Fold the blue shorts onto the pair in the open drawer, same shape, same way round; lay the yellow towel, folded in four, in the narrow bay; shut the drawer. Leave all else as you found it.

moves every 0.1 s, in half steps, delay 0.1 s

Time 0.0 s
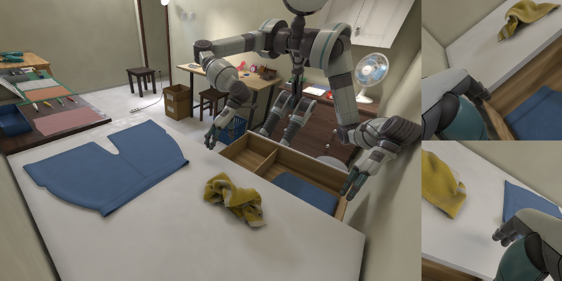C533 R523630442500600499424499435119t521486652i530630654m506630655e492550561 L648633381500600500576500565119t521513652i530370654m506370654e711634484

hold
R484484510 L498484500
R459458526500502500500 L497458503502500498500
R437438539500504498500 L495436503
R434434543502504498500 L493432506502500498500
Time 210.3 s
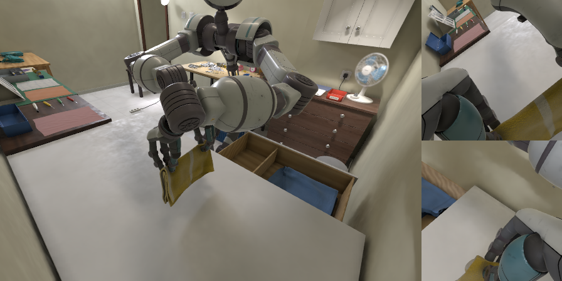C533 R500602394504600496577494436006t524550652i530576654m506577654e413562503 L474603363504600496577494436005t522463653i528438655m504438655e578556409

hold
hold
B496500500
B488501500
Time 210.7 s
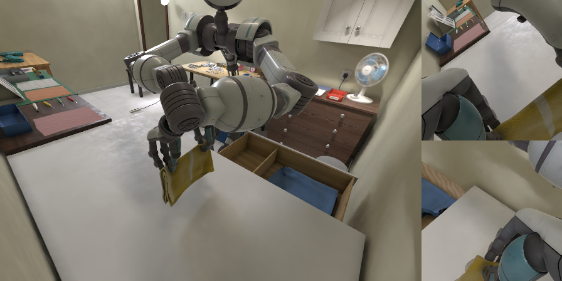C533 R500602394504600496577494436005t524550652i530576654m506577654e413562503 L474603364504600496577494436005t522463653i528438655m504438655e579556409

B476502500
R506498507500500500500 L505494503500500502500 B465503500
B456504501
R506496507 B448505501
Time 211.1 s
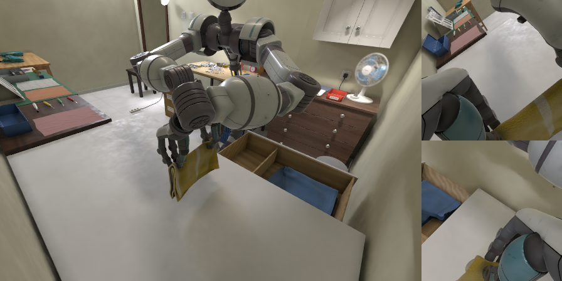C533 R508603402504600497577495436006t524550652i530576654m506577654e419562509 L482603371504600497576495436005t522463653i528438655m504438655e584556416

B441505501
B435506500
B432506501
B430506501
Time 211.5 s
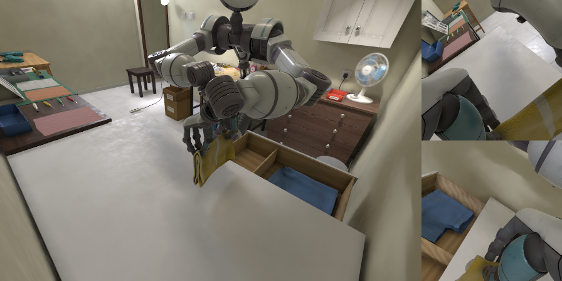C533 R526603419504600497577495436006t524550652i530576654m506577654e436562526 L500603389504600497577495436005t522463653i528438655m504438655e602556433

B430506501
B432506500
B435506500
B440505501
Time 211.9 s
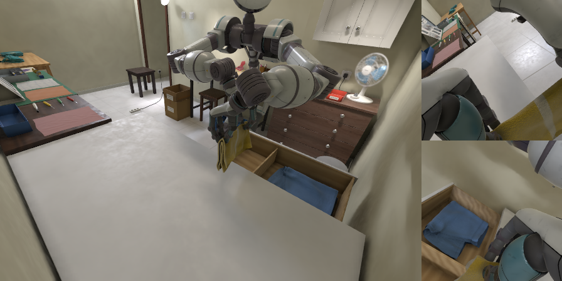C533 R548602440504600496577495436006t524550652i530576654m506577654e457562546 L522603410504600497577495436005t522463653i528438655m504438655e623556453

B447504501
B455504501
B464503500
B475502500
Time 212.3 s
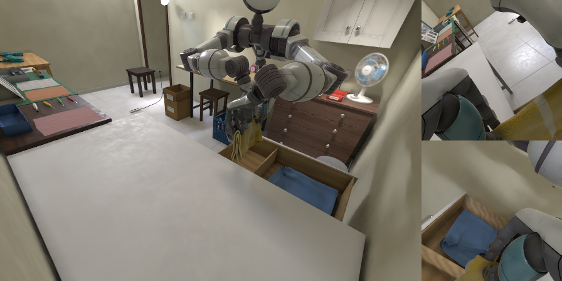C533 R563602456504600496577495436006t524550652i530576654m506577654e473562562 L538602425504600496577495436005t521463653i528438655m504438655e640556470

B486501500
hold
hold
hold
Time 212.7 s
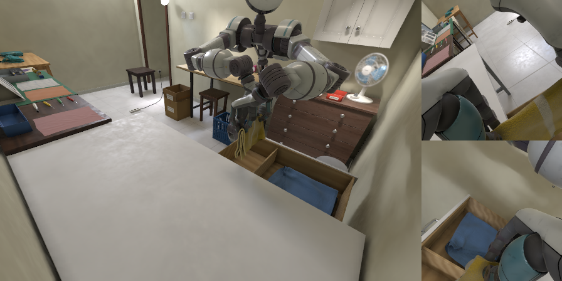C533 R567602459504600496577495436006t524550652i530576654m506577654e478562567 L541603428504600496577495436005t521463653i528438655m504438655e645556475

hold
hold
R502498502 B500500500
R500500500 L500500500
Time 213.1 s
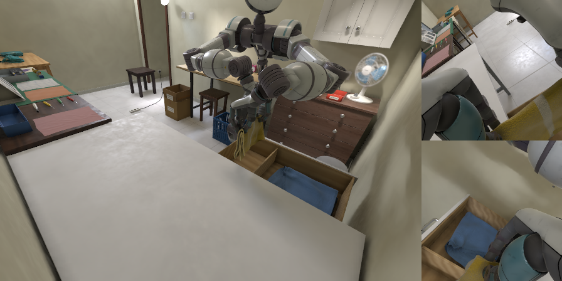C533 R566602459504600496577495436006t524550652i530576654m506577654e478562567 L541603428504600497577495436005t521463653i528438655m504438655e644556475

hold
hold
hold
hold
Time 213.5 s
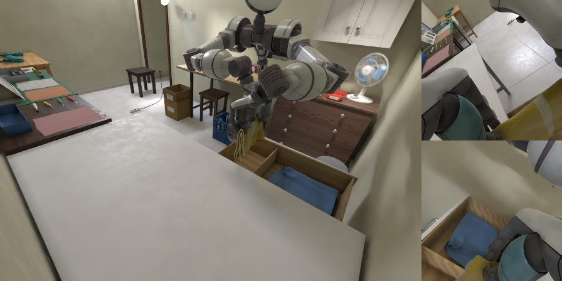C533 R566602459504600497577495436005t524550652i530576654m506577654e478562567 L540603428504600497577495436005t521463653i528438655m504438655e644556475

hold
hold
hold
hold
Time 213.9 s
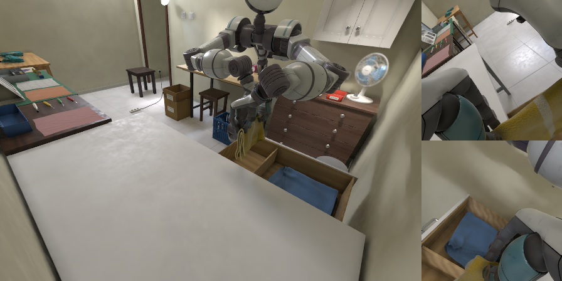C533 R566602459504600497577495436005t524550652i530576654m506577654e478562567 L541603428504600497577495436005t521463653i528438655m504438655e644556475

L500500500
hold
hold
hold
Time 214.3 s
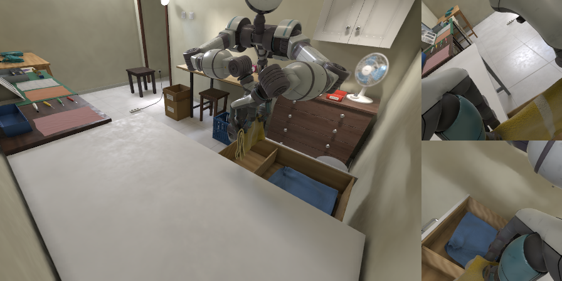C533 R566602459504600497577495436005t524550652i530576654m506577654e478562567 L541603428504600497577495436005t521463653i528438655m504438655e644556475

hold
hold
hold
hold
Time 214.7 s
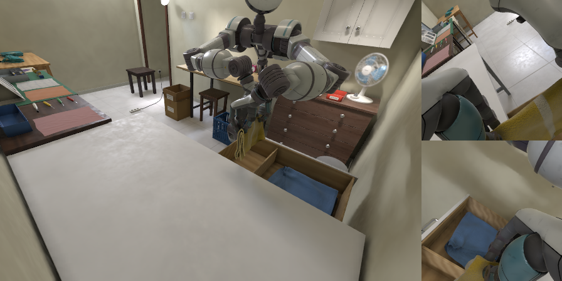C533 R566602459504600497577495436005t524550652i530576654m506577654e478562567 L541603428504600497577495436005t521463653i528438655m504438655e644556475

hold
hold
hold
R513512512498500498500 L510512510498500498500
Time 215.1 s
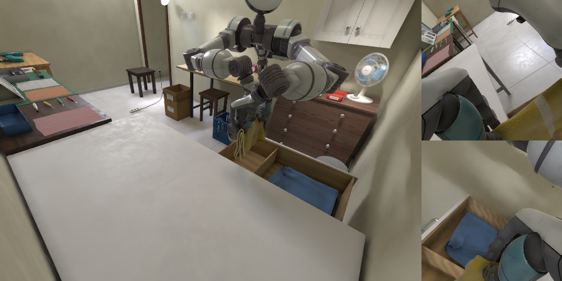C533 R566602459504600497577495436005t524550652i530576654m506577654e478562567 L541603428504600497577495436005t521463653i528438655m504438655e644556475

R525524521497500497500 L523522520497500497500
R531532528497500495500 L530528524497500495500
R531530528495500495500 L530526524495500495500
R529532528495500495500 L528530525495500495500
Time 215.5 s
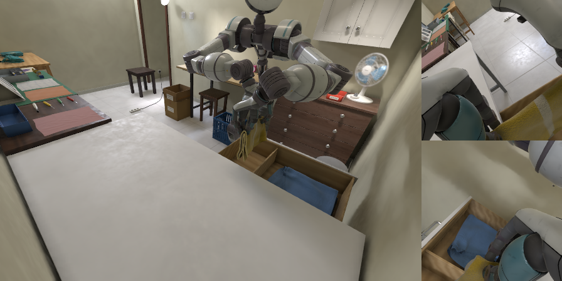C533 R571607463507600494577491436005t524551652i530576654m506577654e477566569 L545607432507600494577491436005t521463653i528438655m505438655e649557476

R531532528496500493500 L528528525497502495500
R531532528496500493500 L528528523497502495500
R533530528495500495500e497526515 L528528523495500495500
R533532528495500495500e497524515 L528528525495500495500
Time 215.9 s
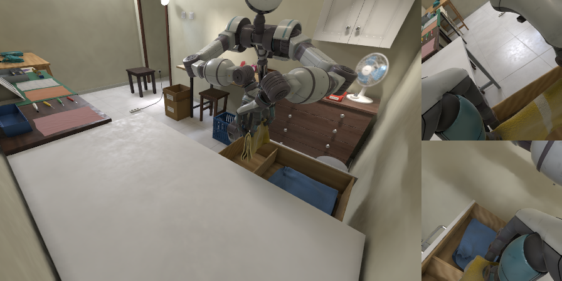C533 R577613468511599491576486437005t524551652i530576654m506577654e477573572 L551613437511599491576486436005t522463653i528438655m505438655e657559478

R530532526497500495500 L526528523497500495500
R520540518496500493500 L517538513494500493500
R510546506494500491500 L506544501492500493500e502504502
R504552499492500490500 L501550496494502491500e492506500
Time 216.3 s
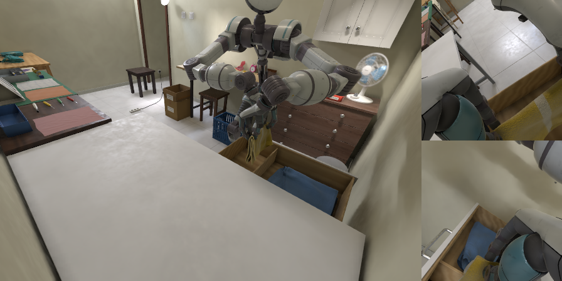C533 R582620471514598488575481437005t524551652i530576654m506577654e477578575 L556620441515598487575480437005t522463653i528438655m505438655e663560479

R504552499492500490500 L501548496494500491500e487508499
R504552501492500490500 L501548496492500492500
R504552501492500492500 L501548496490500492500t502473491
R504552501494500491500 L502550498492500490500
